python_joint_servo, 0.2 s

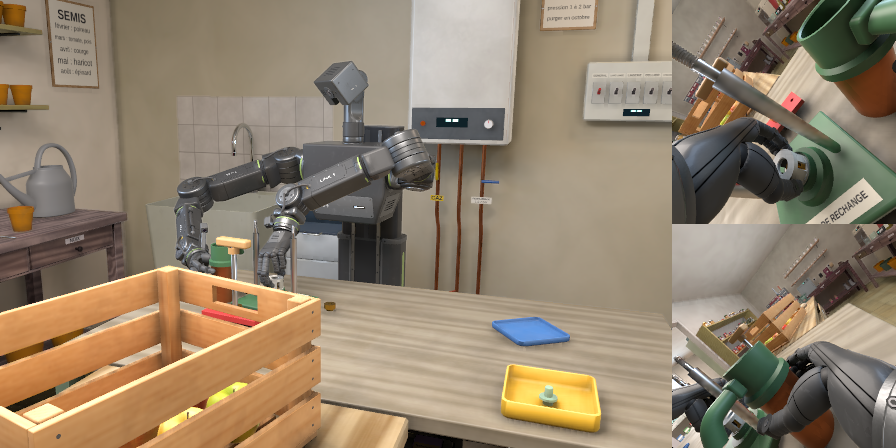R joints 63 55 -90 93 44 20 113, 573 -114 916, 3 100 -7, 100 -3 0, 66, tips 13 0 104, 17 78 105, 3 80 105, -10 80 102, -23 77 91. L joints 107 17 -119 99 60 -65 87, 567 32 903, 5 15 -99, -100 7 -4, 31, tips 12 -16 104, 20 -59 105, 5 -60 106, -9 -36 47, -18 -35 43. Torso joints 660. Base. Camera 1689 730 1302, -88 -43 -20, -43 90 1
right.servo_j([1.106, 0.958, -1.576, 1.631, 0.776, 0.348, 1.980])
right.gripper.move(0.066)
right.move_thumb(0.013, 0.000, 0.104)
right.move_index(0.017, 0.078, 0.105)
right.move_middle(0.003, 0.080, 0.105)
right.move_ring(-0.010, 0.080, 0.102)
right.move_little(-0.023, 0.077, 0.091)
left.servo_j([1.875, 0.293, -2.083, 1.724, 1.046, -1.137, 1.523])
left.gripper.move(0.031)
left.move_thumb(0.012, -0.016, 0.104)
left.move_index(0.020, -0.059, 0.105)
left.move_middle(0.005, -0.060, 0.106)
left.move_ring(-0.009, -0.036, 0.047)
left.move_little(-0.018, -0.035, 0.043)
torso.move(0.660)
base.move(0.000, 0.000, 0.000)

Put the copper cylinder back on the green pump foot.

right.servo_j([1.108, 0.957, -1.580, 1.629, 0.773, 0.350, 1.982])
right.gripper.move(0.057)
right.move_thumb(0.013, 0.006, 0.104)
right.move_index(0.017, 0.072, 0.105)
right.move_middle(0.003, 0.075, 0.105)
right.move_ring(-0.010, 0.076, 0.102)
right.move_little(-0.023, 0.072, 0.092)
left.servo_j([1.874, 0.293, -2.083, 1.722, 1.046, -1.136, 1.522])
left.gripper.move(0.033)
left.move_index(0.020, -0.061, 0.105)
left.move_middle(0.005, -0.062, 0.106)
left.move_ring(-0.009, -0.035, 0.047)
